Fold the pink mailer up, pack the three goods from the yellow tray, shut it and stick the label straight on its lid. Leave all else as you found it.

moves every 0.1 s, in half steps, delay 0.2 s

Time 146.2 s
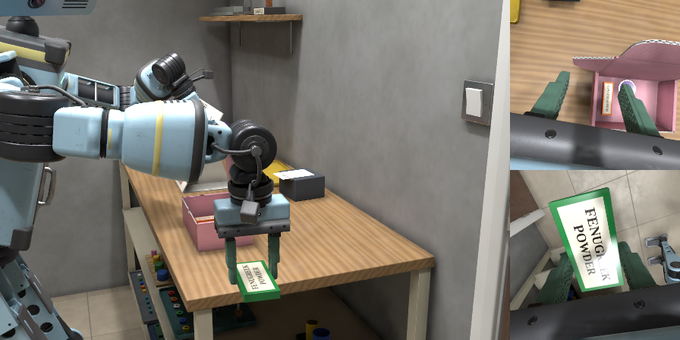C515 R494599450500600500402500481054e419532443 L468576641553585509516500401060e398562693

hold
hold
hold
R492504552500476500500
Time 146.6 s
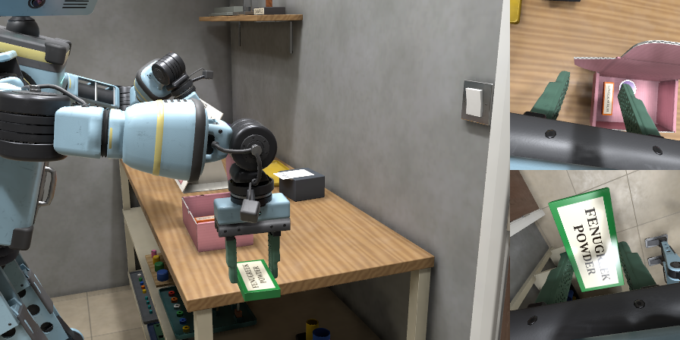C515 R494599451500600500402500480054e419532443 L467576642553585508516500401060e397562693

R481508602500452500500
R477510623498442501500
R476510621500442500500
R477510623500444500500e524492516
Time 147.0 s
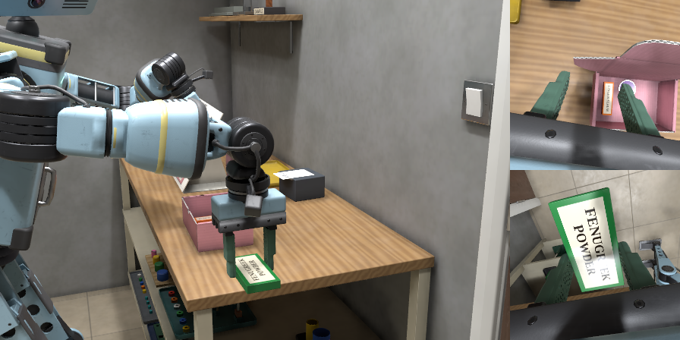C515 R493599458500600500405500469054e419532443 L467576642553585509516500401060e397562693

R476510621500444500500e535488524
R477508623501442502500
R476510621501442502500
R476512621500444500500
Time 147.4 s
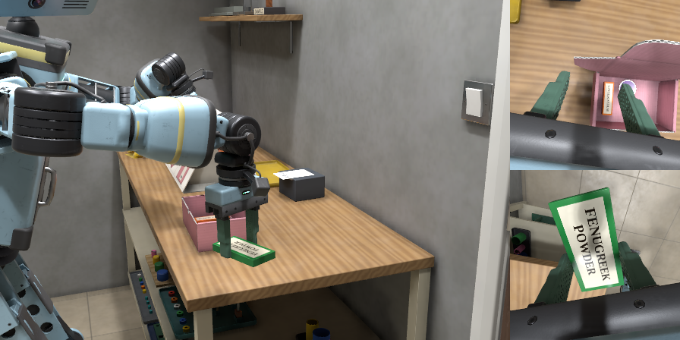C515 R487602488500600499430500428054e424531446 L467576642553585509516500401060e397562693

R478510621502444499500
R478510621500442500500e559492561
R476510621500442500500e562490571
R477508623500444500500e558494577
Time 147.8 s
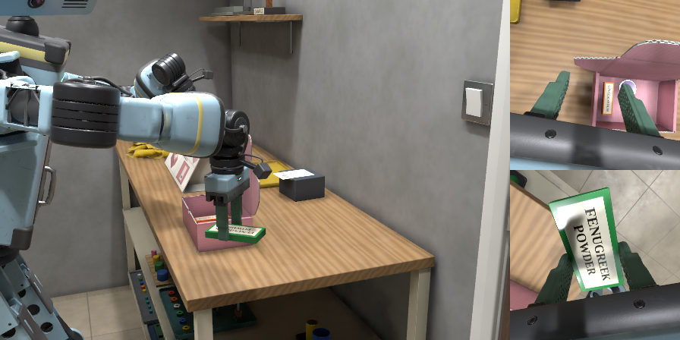C515 R482604514500600500466500406054e435531456 L467576642553585509516500401060e397562693

R477506623500444500500e554500584
R479508622500450500500e552502589
R476512621501460502500e548504595
R478508621503478501500e540504598
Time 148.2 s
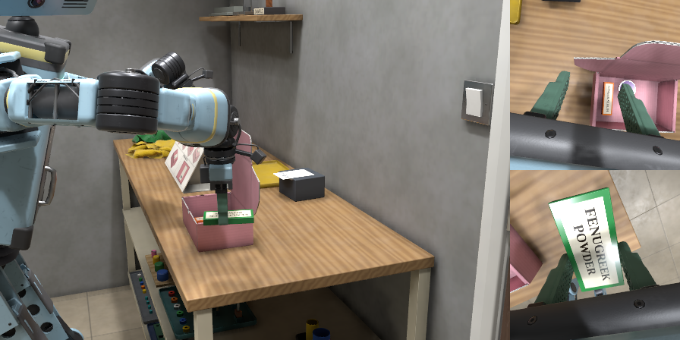C515 R478606540500600499509499400054e448530472 L467575642553584509516500401060e397562693

R479504622502492499500e532506604
R476510621e526512611
R480514620e517514610
R485534611e509526607
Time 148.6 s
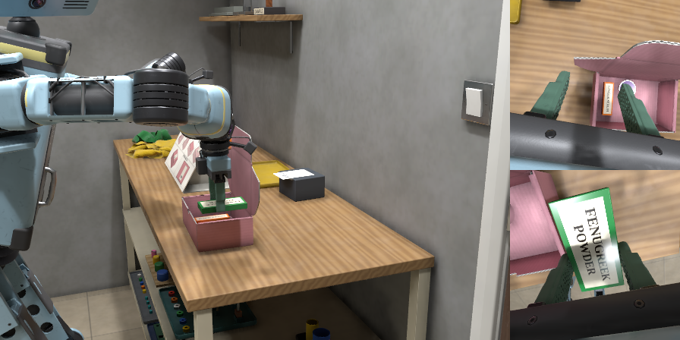C515 R473608566500600500528500404054e457531494 L467576642553585509516500401060e398562693

R492548597e502534595
R498538555
R501514517
hold
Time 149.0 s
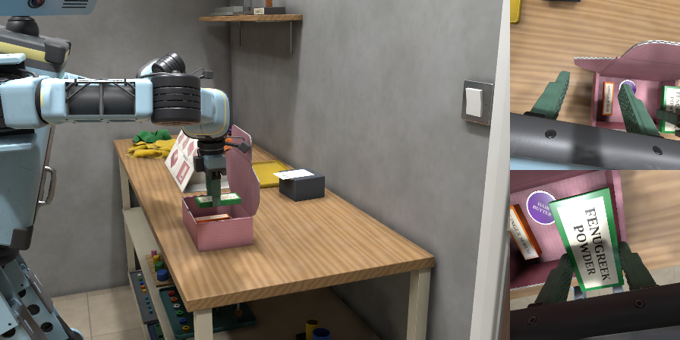C515 R469614590500600500528500404054e459536518 L467576642553585508516500401060e397562693

hold
hold
hold
hold
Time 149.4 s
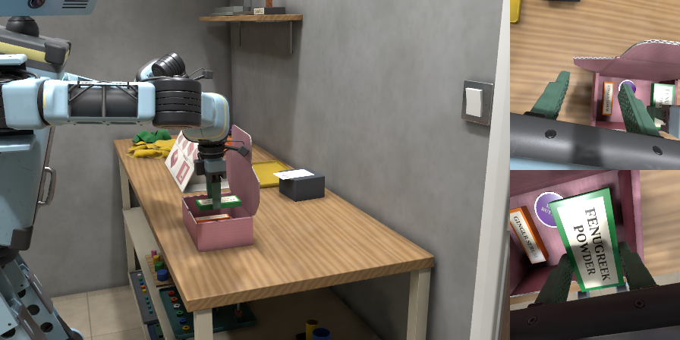C515 R469616592500600500528500404054e459537520 L467576642553585508516500401060e397562693

R502500499
hold
hold
hold
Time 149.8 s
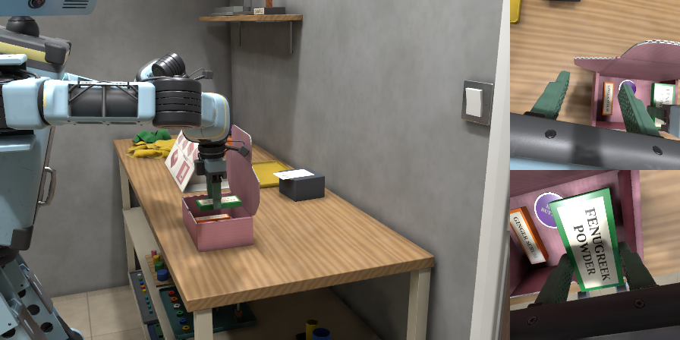C515 R470616592500600500528500404054e459537520 L467576642553585508516500401060e397562693

R500530500
R501560502
R501574502
R503568503
R503566501e493532514
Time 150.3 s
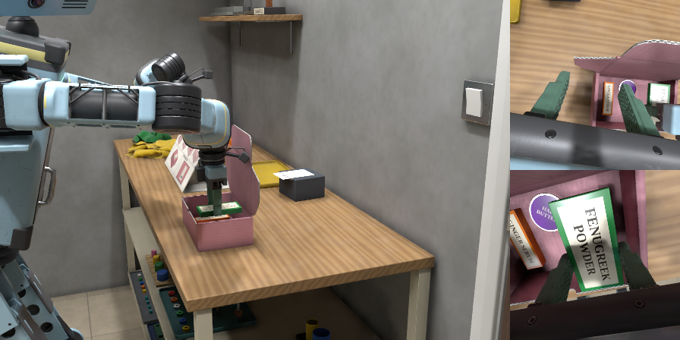C515 R470621592500600500528500404054e459541521 L467576642553585508516500401060e397562693

R502560499
R500540500
R499524498500500500510
R502508499500500500506
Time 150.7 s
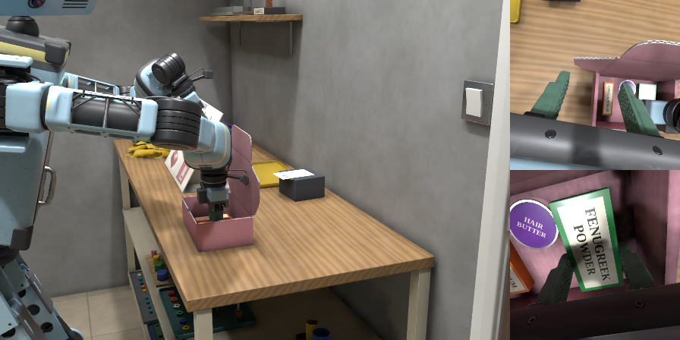C515 R470637593500600500528500404054e458549524 L467576642553584508516500401060e397562693

hold
hold
R498496501
R498476501
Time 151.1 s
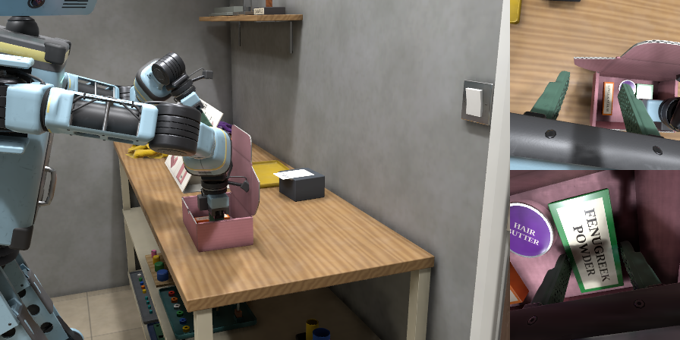C515 R470640593500600500528500404060e457551524 L467576642553585508516500401060e397562693

R500448500
R500416500
R497398497e511436480
R503408492e508440479
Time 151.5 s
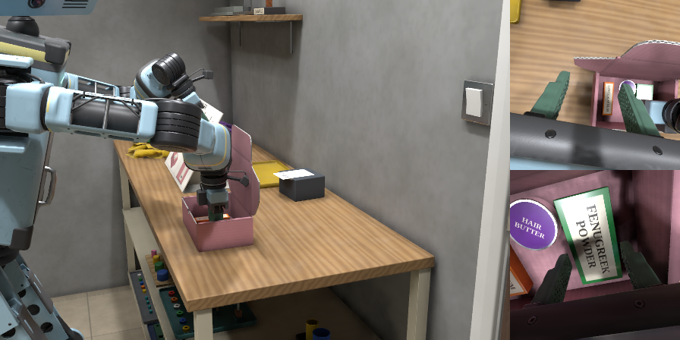C515 R470634593500600500528500404060e458548523 L467576642553585508516500401060e397562693

R511428484500496500497e505456476
R515438478502480499500e502466469
R515438474504462498496e499466463 L498500501501504502496
R513440470504448498500 L492500512503526507500
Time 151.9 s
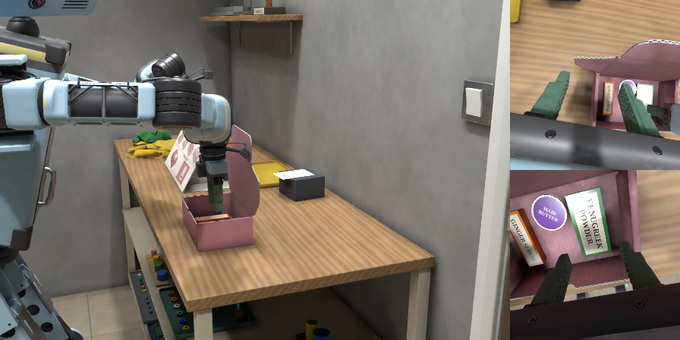C515 R471616591500600500529500404057e459537518 L467576642553585508516500401060e398563693

R511442471504440498496 L487502525508550514495
R511444471504438498500 L488508533510562518500
R512442468506438498496 L496510532510566518495
R518446466506438498500 L508514523510564518500
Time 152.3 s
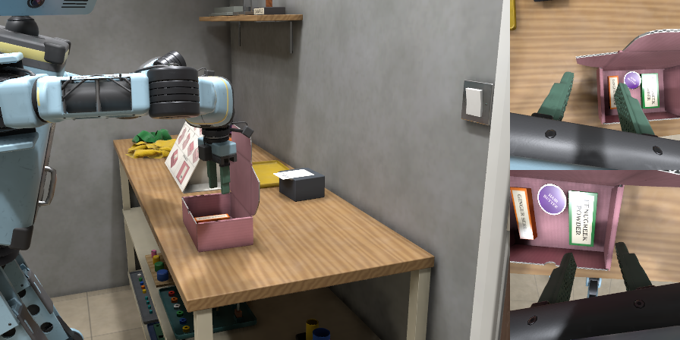C515 R474604586501600503555502417049e459530509 L466576643550586504503502400051e394561696

R524448465504438498495e492478462 L516518517510564518496
R535456470503438497500e494482472 L523522508510564518500
R545466474505438496496e496492480 L526522504510564518495
R555486481504438498500 L529520501510564518500
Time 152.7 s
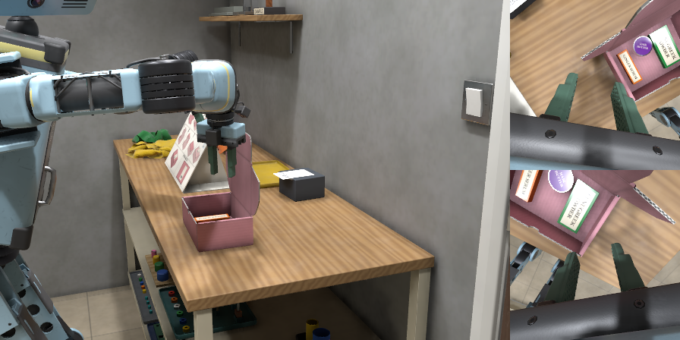C515 R478591578500600508590504456040e458526500 L467579650534593489451507413042e392557699

R563498486506438498496 L530516498512564517495
R564512492506438498500 L529522496512564517500
R560512493506442498500 L527518497509560516500
R538508497503464497500 L516508497507538510500
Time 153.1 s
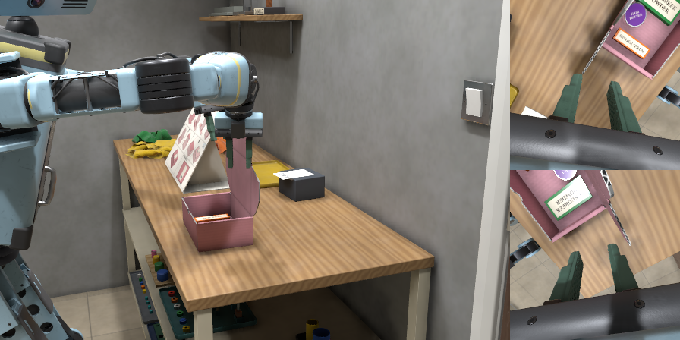C515 R489586574497599512600503500032e457527498 L473583650515598484416504446032e401554693

L504502498503514503500
R500498500499498498500
L499500503
hold
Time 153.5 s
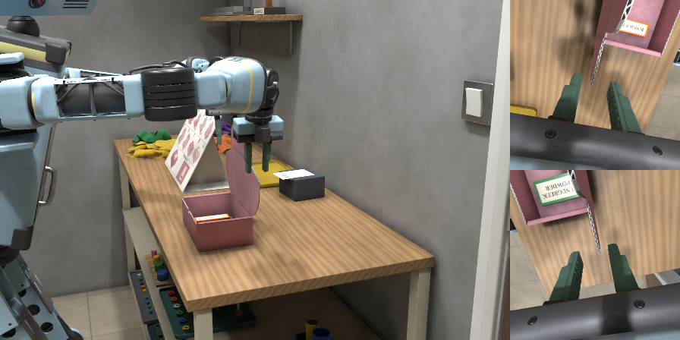C515 R498588573495599513596501528032e458530501 L477586649502599486404498473032e407551686

R500506500500500500496 L502504499500500500496
R500524504 L498524496
R499544507500502500492e503514507 L496546495500500500489
R497548508 L497552497
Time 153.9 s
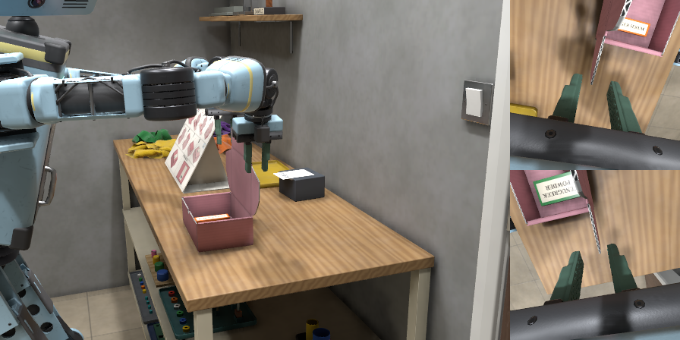C515 R497588573495599513596501528028e458530501 L477586650503599486404499473031e407551686

R499538507500500500480 L499540498500500500480
R499522503 L501520497
L501508497
L498506496500500500500
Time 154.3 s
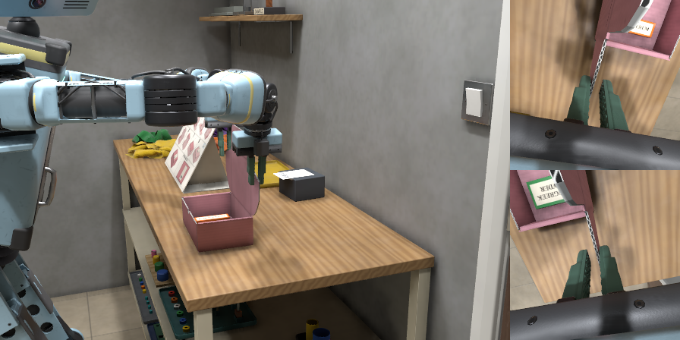C515 R497596574495599513596501527013e459533502 L476595649502599486404499473013e406556686

hold
hold
R498508501500504500500 L498506496499494503500
R487508499500530500500 L488508492501470502500
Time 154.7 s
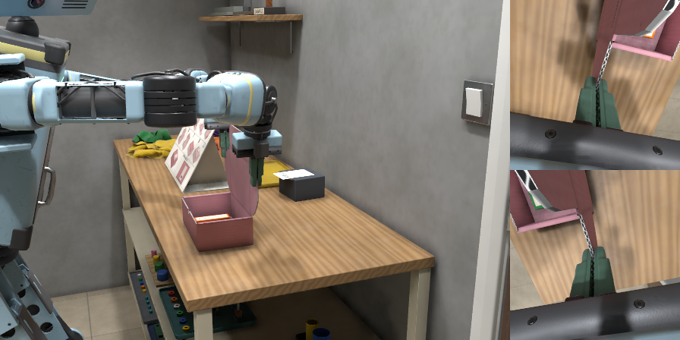C515 R497598574496599513596501527002e459533503 L476595649504599487404500473002e406557686

R475510498500558500500 L478508485500442500500e480512515
R467510499501570497500 L472508481500428500500
R467510504501572497500 L474510476500426500500
R466510508502574499500e499490487 L477510473500426500500
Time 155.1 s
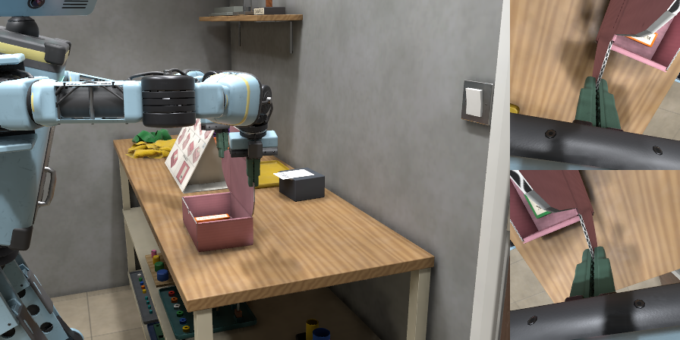C515 R494598574499599514600500506002e458533500 L474595648507599488412501452002e403558688

R466512512504574498500e500488496 L479510472500426500500
R468512516503574497500 L482510469499426498500
R469512518505574496500 L486510467499426498500
R470512522507572495500 L489510465498426496500
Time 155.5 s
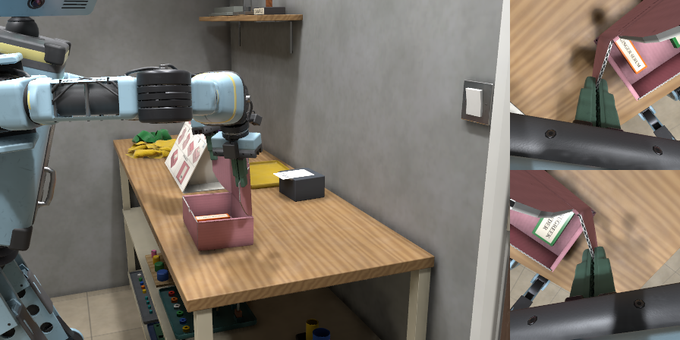C515 R487598575509599513588498453002e457530496 L468596643516599493449502414002e400562690

R474512525507572495500 L489510465498426494500
R479514527509572496500e506502534 L494510466495426493500e516506476
R481516528512568493500e504502535 L495512469496432491500e514496481
R480522515513544479500 L489520479500456480500e497508497
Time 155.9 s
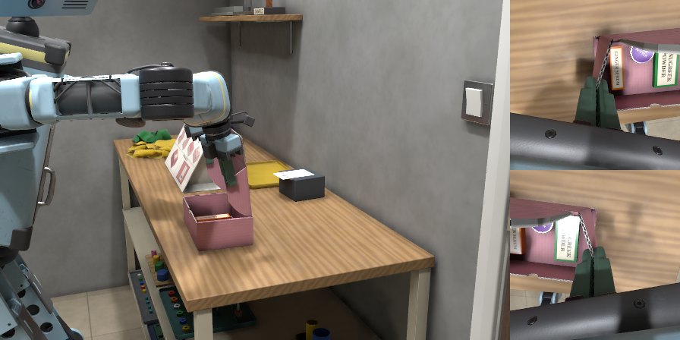C515 R481599579520598509551498414002e458530500 L465597636523597503502502400002e402567686

R476530500512516467500 L477528488505484467500
R473536492511502460500 L470532491510498463500
R474538491511500460500 L471534493512498462500
R476540491511502460500 L475536493512500462500
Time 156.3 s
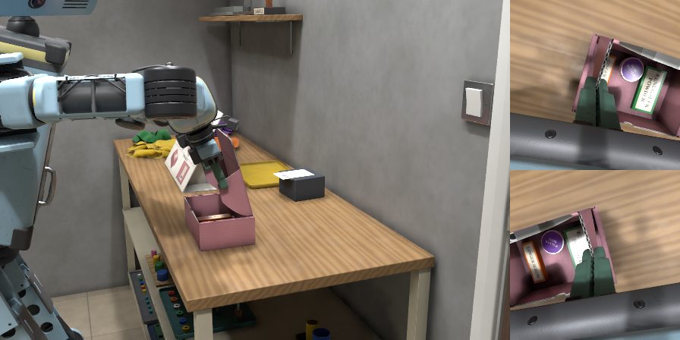C515 R477601583535593509521501402002e459531503 L464599631535593511534498406002e400569686

R479536492511502465514 L481532495509500466500
R486524493504498479500 L488520497504500479500
R491506495497496493510 L495506498
R482480495497496499500e500480500
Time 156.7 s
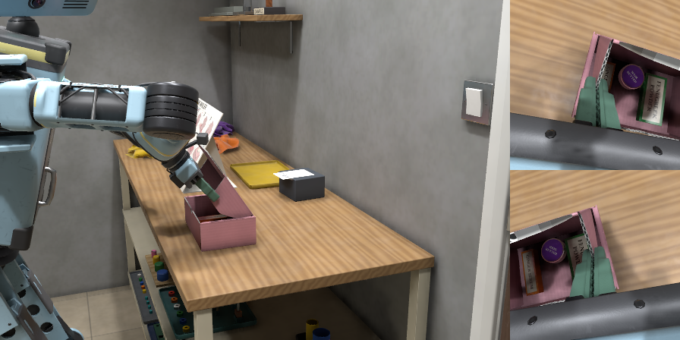C515 R472608581561577517522504403002e459539503 L458606630561577519533497406002e393577688

R469464485502498504500e498466486
R482468453513498520500e485458421
R503478427522494536512e462460351
R517470434517472534500
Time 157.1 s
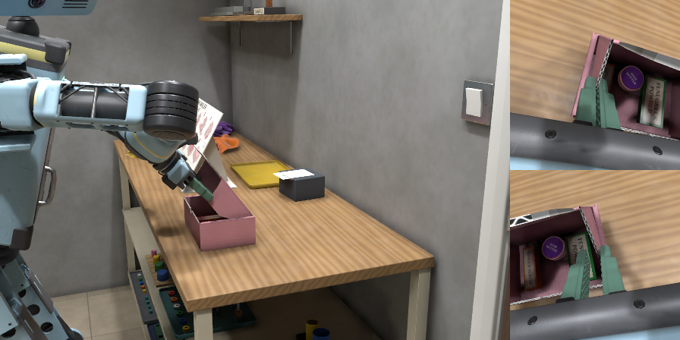C515 R467606579565573519525503403015e458537502 L457608629565573519533496406002e392577688

R523450462510448522524e439440380
R523452488505444511500e455428432
R522456501505450507500e470438465
R521464504503456507500e480452485
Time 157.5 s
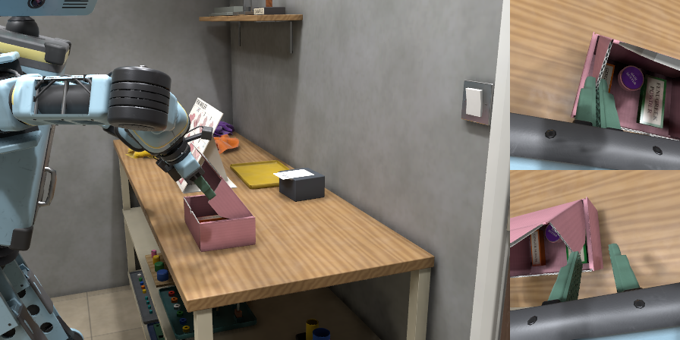C515 R469598567542582538541520411039e448527474 L457608629565573519533496406002e392577688

R522464506503458507512e488462497
R521468517502458506500e501486506
R517474525502456506500e511516510
R517476530503454507512e519540514
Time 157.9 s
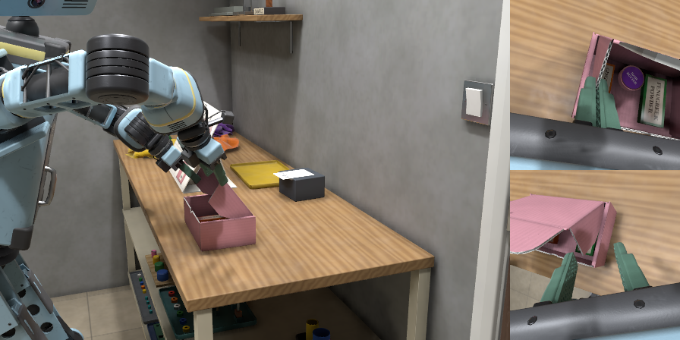C515 R474589567523582553567526431051e443515469 L457608629565573519533496406002e392577688

R519472538503448507500e528554529
R517474549504438509512e539554555
R514478562507432510500e546542585
R507490571507428510511e547538608
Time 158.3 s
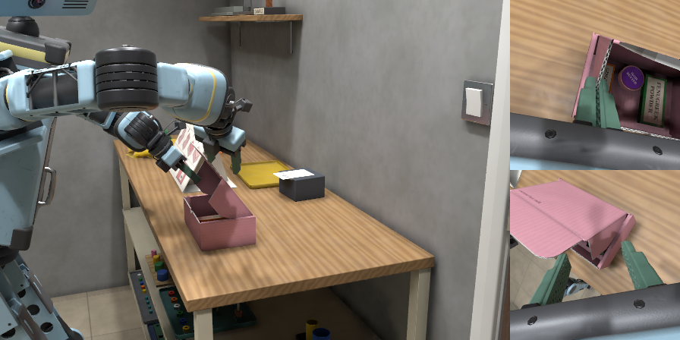C515 R478584573504581558583530453063e448522473 L457608629565573519533496406002e392578688

R499498572506430508500e542534626
R494508572506432508500e531534637
R492512571505456507500e518524617
R489516570502482504500e506516585
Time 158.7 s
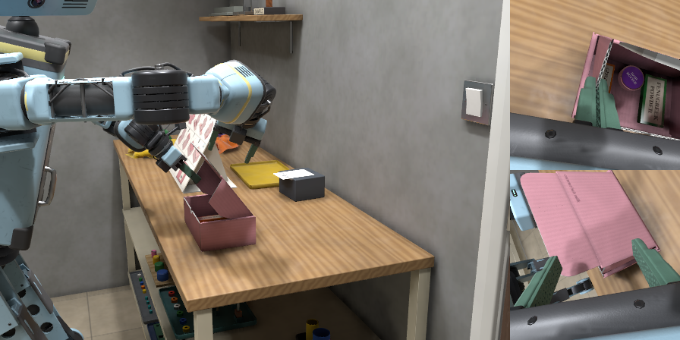C515 R480581586468578555593538500086e457531495 L457608629565573520533496406002e392577688

R493508544
R498504516
hold
hold
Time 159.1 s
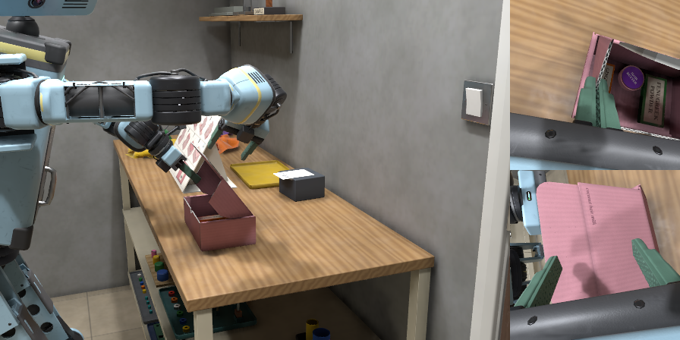C515 R478583601451574546587542526086e459534514 L457608629565573519533496406002e392577688

R489510509
R475520517 L501502502500500500514
R469522514500498500500 L503502501502502499500
R476516506 L502496499504504498505
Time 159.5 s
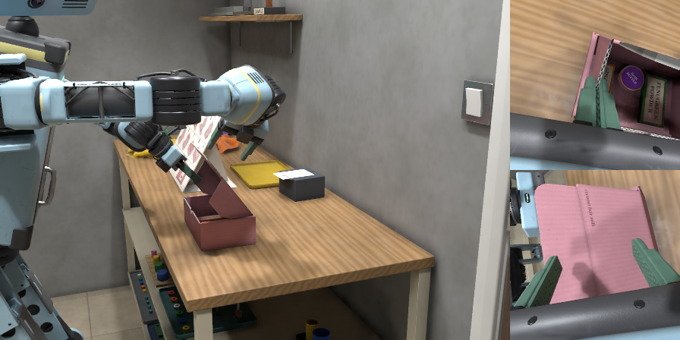C515 R478584602452575546588541525086e459535515 L457608629565573520533496406002e392577688

R487510501 L487478495
L471464493496504502495
R498502501 L471476504470512506500e458482549
L480496520444522511500
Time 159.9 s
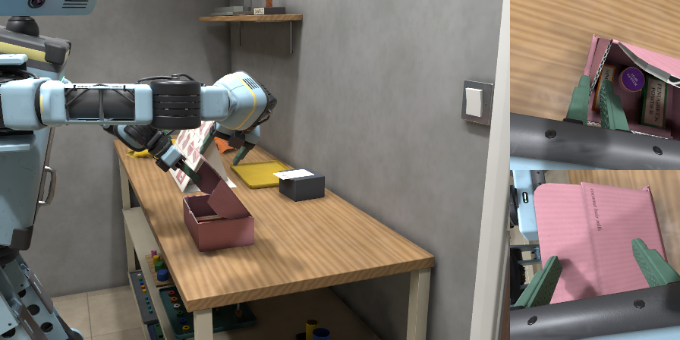C515 R473587604451575545587541526086e459537514 L456606629566573520531498405014e392577688

L483508527429526513500e369490585
L484510529428526514497e367500564
L486514523433524512500e394490546
L490518517443520509497
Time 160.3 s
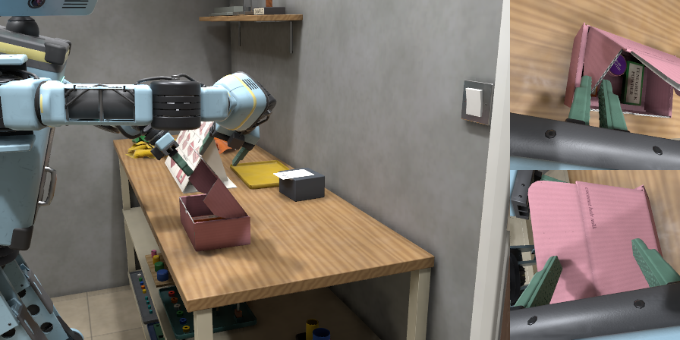C515 R472587604451575546587541526086e459537514 L451604631561578485519468407011e376574702

L495518513449518507500e451492517
L497520508449518509506e463524494
L497522503448518510500e473556473
L498522496446518510500e483576455
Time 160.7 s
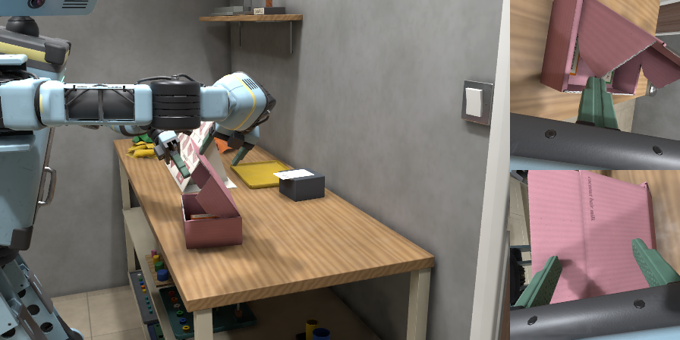C515 R472587604452575546587541526086e459537514 L448606635549566444509432427000e358572709

L498526490439522511495e501584441
R497504499 L500526485434524509500
R485514496 L507528471456516504500
R470528491 L511530456483506501500
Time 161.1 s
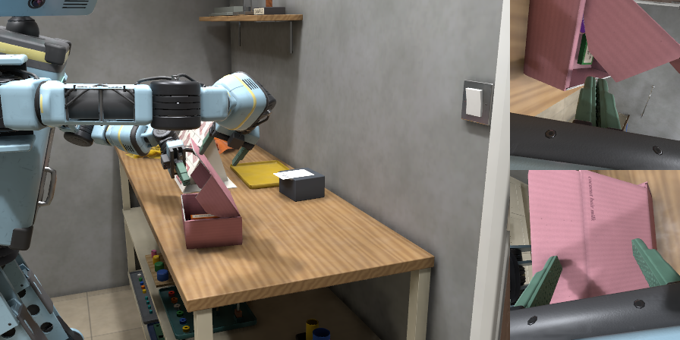C515 R472587604451575545587541526086e459537514 L448611635534541416507409459000e355586701

R465536489e498508475 L511524456
R467538488 L509518466
R477536492 L505508482
R482538495500500496500
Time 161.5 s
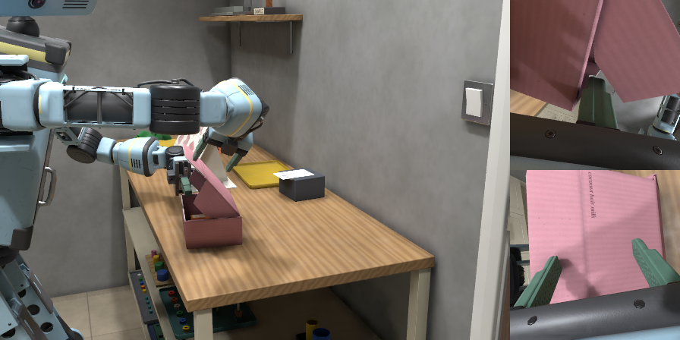C515 R468591603451575546587541526086e459538510 L450617628527523407507403478000e360595691

R492540497504500483497
R499538498507500471500
R504532498511500460491e498486470
R506526499512500453480e497476468
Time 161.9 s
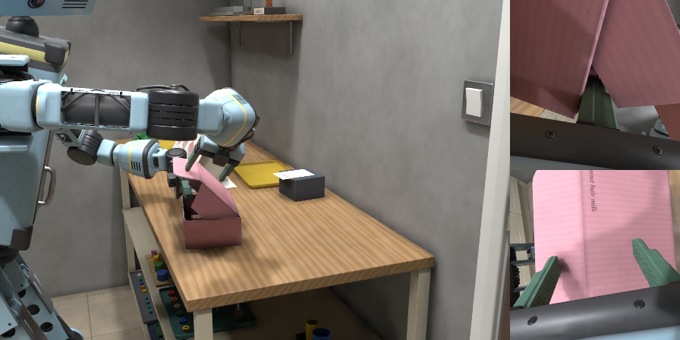C515 R463598602454575547589538526085e459541506 L451618625527524407506403477000e361596689

R509524500513500449500e497472473
R512522503513500449486e498470479
R517518504513500449500
R518512505513500451490e498464496
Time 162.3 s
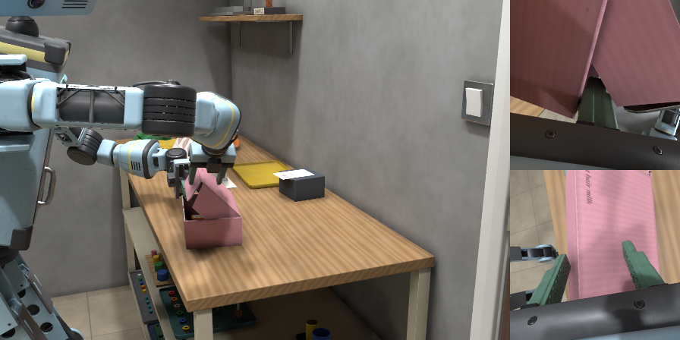C515 R463603601474581553595512527064e458537500 L451618625527524407506403477000e361596690

R518508505513500455490e498482494
R513506505511498460493e497526482
R512504503509500470500
hold
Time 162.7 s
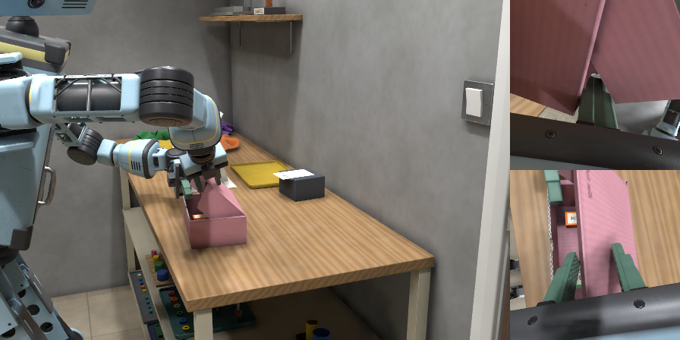C515 R466606602506579562592471527041e458531498 L451618625527524407506403477000e361596689

hold
hold
R504502500
hold
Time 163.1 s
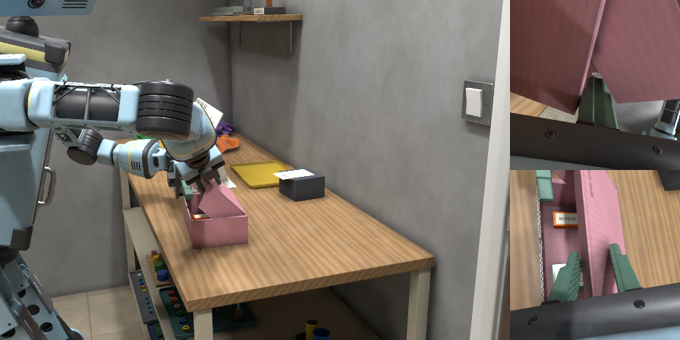C515 R467606603516575565587459526035e457537495 L451618625527524407507403477000e361596690

L498498516
L493492538
L489488559
L488484564
R497510499502500488500e496532491 L487476566
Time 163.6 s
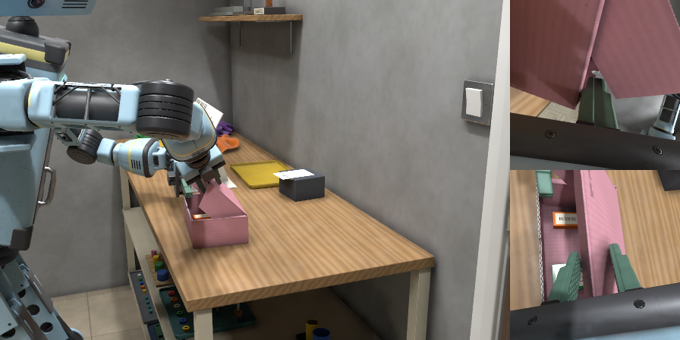C515 R467606603516574565587459526035e457537495 L450617628527524407507403477000e360595691

R490520498505500472500e488578477 L483470571
R485530496508502464500e479604472 L479470568508504499510
R485534496507502462500e473600479 L485474550526514491507
R488534497506502465503e475582487 L493478534544522485506
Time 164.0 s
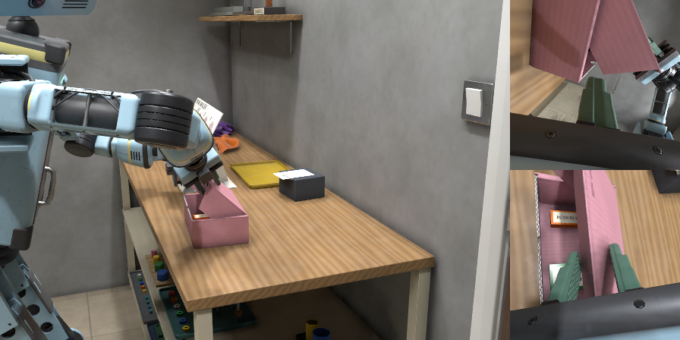C515 R466607603520573566585453526035e456544493 L447613641527524407507403477000e355590697

R490530498505500472500 L497480528551526482500
R490524498500502491506 L497482528551526482508
R490512498492502521500 L497478528551526482500
R487504499485502546503e529426522 L498480525550524485505
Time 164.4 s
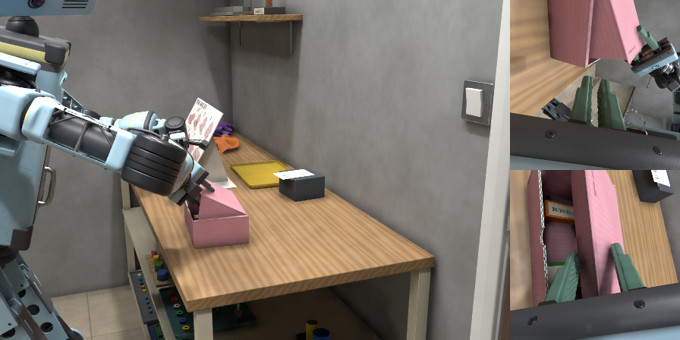C515 R463614602540560570567429522039e451561490 L444607652518547414493413451009e357581704

R488498498484502553500e533402531 L501482522544522485500
R493496499485502550497e526406530 L501484522540520487500
R488500498489502544517 L502482521540520487504
R471508498496504537500 L504478520546522485500
